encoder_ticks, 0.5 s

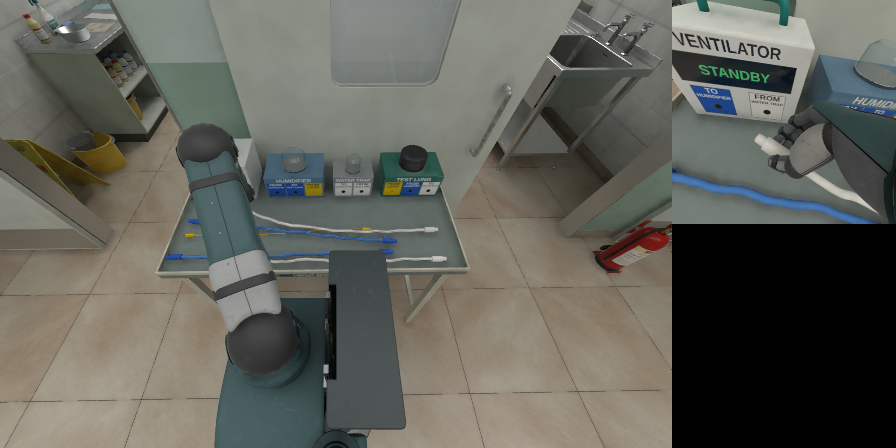R joints 68 57 96 -11 52, 328 -571 82, 50 1 -86, -30 -94 -18, 16, tips 15 30 124, 24 62 125, 6 60 125. Torso joints 763. Base. Head -90 54. Camera -60 100 885, 0 -58 -81, -100 0 0
2823,2702,3144,1926,2634,16,15,30,124,24,62,125,6,60,125,763,0,0,2048,1025,2667

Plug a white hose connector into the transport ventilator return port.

2816,2696,3129,2006,2876,1,18,50,117,22,52,122,5,49,120,763,0,0,2048,1026,2667
